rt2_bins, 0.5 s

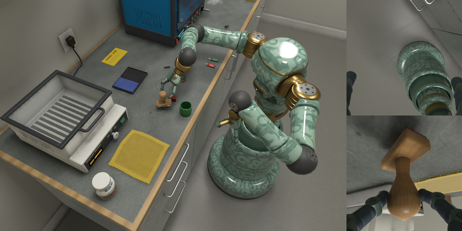R 530 -53 932, 63 22 -74, -33 94 0, 24, tips 0 -19 96, 0 17 96. L 363 188 917, 0 0 -100, 0 -100 0, 83, tips 0 50 96, 0 -49 97. Camera 699 569 1629, -19 -58 -79, -95 32 -1

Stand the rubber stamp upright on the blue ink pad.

0 177 60 138 129 127 88 227 128 128 128 128 128 128 128 128 128 128 128 128 0 128 128 128 128 128 128
